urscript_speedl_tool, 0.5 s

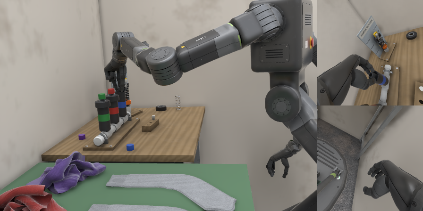R 534 703 1581, 0 100 0, -86 0 51, 40, tips 15 20 124, 21 74 126, 4 75 125, -12 75 122, -28 77 109. L -175 211 1442, -1 100 3, 49 3 -87, 15, tips 14 -31 125, 24 -61 126, 6 -63 125, -10 -43 56, -22 -41 51. Base. Camera 1180, -1 20 98, 100 6 0

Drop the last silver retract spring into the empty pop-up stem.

speedl(in_tool([0.000, 0.000, 0.000, 0.00, 0.00, 0.00]), a=5) # right
rq_move(149) # right
set_thumb([0.000, 0.000, 0.000]) # right
set_index([0.000, 0.000, 0.000]) # right
set_middle([0.000, 0.000, 0.000]) # right
set_ring([0.000, 0.000, 0.000]) # right
set_little([0.000, 0.000, 0.000]) # right
speedl(in_tool([0.000, 0.000, -0.041, 0.00, 0.00, -0.04]), a=5) # left
rq_move(152) # left
set_thumb([0.002, 0.023, 0.000]) # left
set_index([0.000, -0.023, 0.000]) # left
set_middle([0.000, -0.019, 0.000]) # left
set_ring([0.001, 0.003, 0.015]) # left
set_little([-0.001, 0.004, 0.010]) # left
set_base([0.000, 0.000, 0.000])
